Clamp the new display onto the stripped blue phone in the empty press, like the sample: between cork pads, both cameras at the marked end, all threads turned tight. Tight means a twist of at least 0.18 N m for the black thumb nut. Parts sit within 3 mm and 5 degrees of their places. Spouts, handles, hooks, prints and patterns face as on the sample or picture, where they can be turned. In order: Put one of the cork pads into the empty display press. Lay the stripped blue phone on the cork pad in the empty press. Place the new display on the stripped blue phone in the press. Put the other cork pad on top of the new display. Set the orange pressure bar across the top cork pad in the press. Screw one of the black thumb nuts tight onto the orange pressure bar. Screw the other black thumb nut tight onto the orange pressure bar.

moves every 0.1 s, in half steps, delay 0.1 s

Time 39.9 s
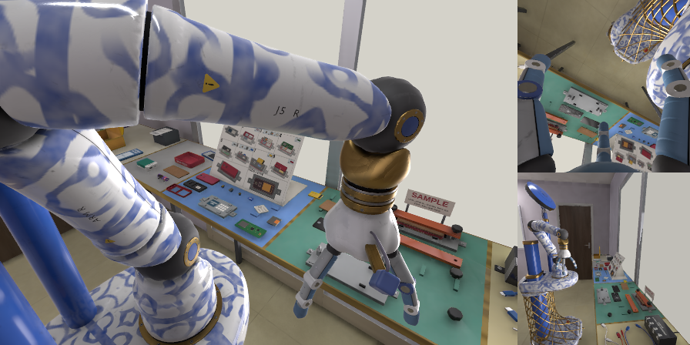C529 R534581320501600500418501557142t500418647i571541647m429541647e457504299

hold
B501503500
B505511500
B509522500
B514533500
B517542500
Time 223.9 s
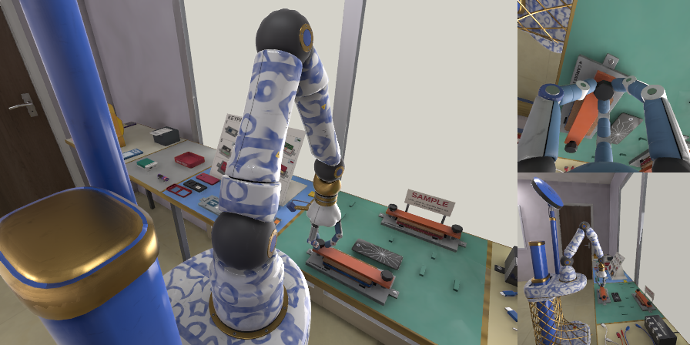C529 R545639403500600500575500566022t500481645i517510646m484509646e514504381

R496498502500604500500
R498498503500606500500
R499500502500604500500
R499500502500606500500
R499498502500604500500
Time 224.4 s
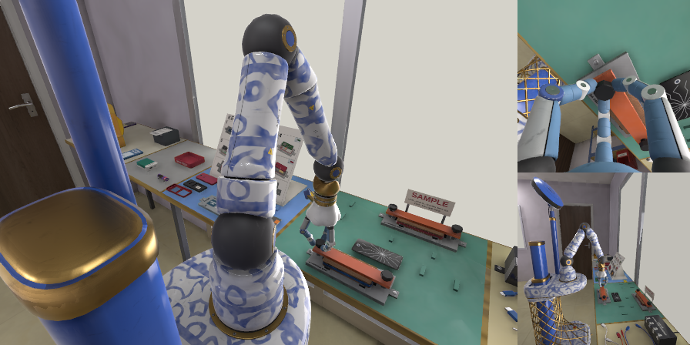C529 R544639403500600500597500474022t500481645i517510646m484509646e508506386

R499498502500604500500
R499498502500606500500
R499498502502606501500
R499498502500606500500
R500498500500606500500e463520528
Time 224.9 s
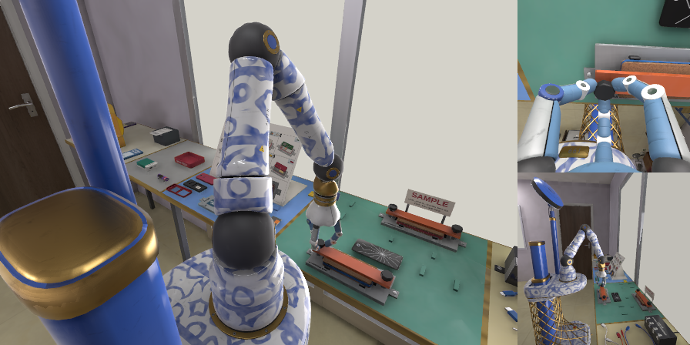C529 R544639403500600500533501405022t500481645i518510646m485510646e501509391

R500498500501604498500
R500498500501604498500
R500498500500606500500
R500498500500598500500
R499498497500560500500
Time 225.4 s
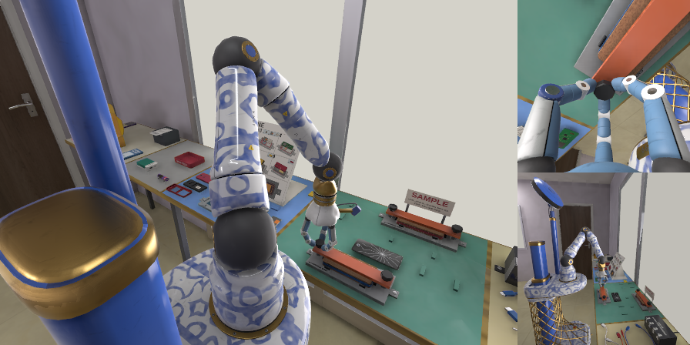C529 R544639403500600500441500420022t500481645i518510646m485510646e492514399

R499498497500524500500
hold
Rt501526485i463481471
R500500500500500500500
hold
hold
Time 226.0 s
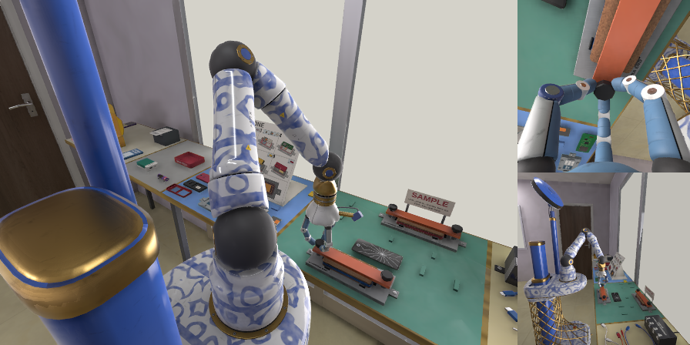C529 R544639403500600500426500433022t500481645i518510646m485510646e489516401

hold
R499498497500490500500t500523487i467483476m532484477
R499498497500482500500t500510496i485492493m515493493
R499498497500478500500t500499500i500500501m500501500
R499498497500472500500i501500500m500501500
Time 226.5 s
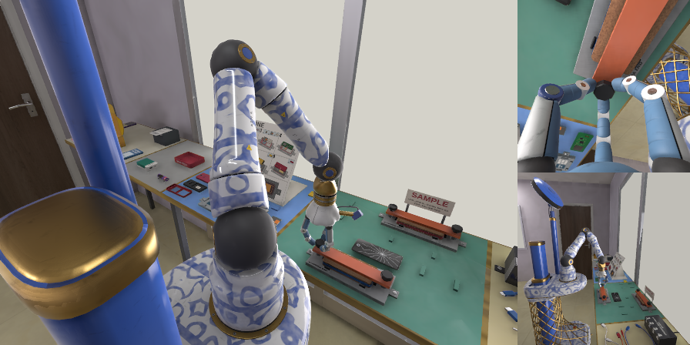C529 R544639403500600500432500427023t500480645i518511646m484509646e490516400

R498500499500456500500t500499499i502501499m500502499
R500500500500438500500t500499499i502501499m500502499
R500500500500418500500t500497500i504502500m497503500
R501500498500404500500t500493500i506503500m492506500
R500500500500396500500t500493501m493504500
